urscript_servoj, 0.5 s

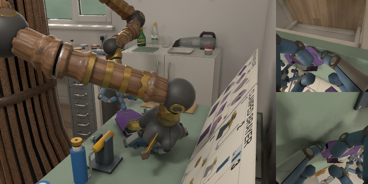R joints 33 68 -101 61 110 -82 -113, 675 -149 14, -43 40 -81, -59 55 59, 14, tips 0 0 178, 34 0 133, 0 34 132, -34 0 132. L joints 74 59 -140 136 9 -57 45, 430 78 14, 43 -40 -81, -59 55 -59, 14, tips 0 -1 178, 34 0 132, 0 -34 132, -34 0 132. Torso joints 416. Base. Camera 1005 -828 475, -46 82 -35, 88 48 -2
servoj([0.5813, 1.1812, -1.7629, 1.0599, 1.9134, -1.4346, -1.9773]) # right
rq_move(237) # right
set_thumb([0.000, 0.000, 0.178]) # right
set_index([0.034, 0.000, 0.133]) # right
set_middle([0.000, 0.034, 0.132]) # right
set_ring([-0.034, 0.000, 0.132]) # right
servoj([1.2840, 1.0383, -2.4471, 2.3670, 0.1505, -0.9870, 0.7892]) # left
rq_move(237) # left
set_thumb([0.000, -0.001, 0.178]) # left
set_index([0.034, 0.000, 0.132]) # left
set_middle([0.000, -0.034, 0.132]) # left
set_ring([-0.034, 0.000, 0.132]) # left
set_torso([0.416])
set_base([0.000, 0.000, 0.0000])

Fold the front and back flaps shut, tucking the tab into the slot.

servoj([0.5806, 1.1734, -1.7528, 1.0659, 1.9229, -1.4508, -1.9738]) # right
set_thumb([0.000, 0.000, 0.180]) # right
set_index([0.034, 0.000, 0.132]) # right
set_middle([0.000, 0.034, 0.133]) # right
servoj([1.2887, 1.0247, -2.4409, 2.3645, 0.1356, -0.9790, 0.7931]) # left
rq_move(234) # left
set_thumb([0.000, 0.001, 0.179]) # left
set_middle([0.000, -0.035, 0.132]) # left
